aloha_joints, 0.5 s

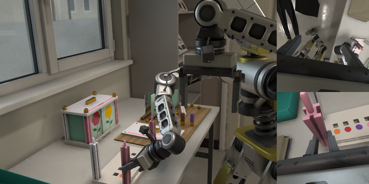R joints 82 -12 -116 67 -134 96 127, 529 6 104, 65 -51 -57, -62 -79 0, 24. L joints 134 59 -102 100 -63 111 -92, 379 301 413, 0 0 -100, 71 -71 0, 110. Torso joints 402. Base. Camera 686 859 626, -23 -93 -28, -97 25 -4
[2.336, 1.037, -1.786, 1.742, -1.101, 1.945, -1.601, 1.00, 1.432, -0.215, -2.031, 1.168, -2.339, 1.677, 2.221, 0.22, 0.402, 0.000, 0.000, 0.000]

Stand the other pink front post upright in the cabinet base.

[2.331, 1.029, -1.788, 1.729, -1.104, 1.944, -1.608, 1.00, 1.384, -0.219, -2.044, 1.112, -2.344, 1.620, 2.212, 0.00, 0.401, 0.000, 0.000, 0.000]
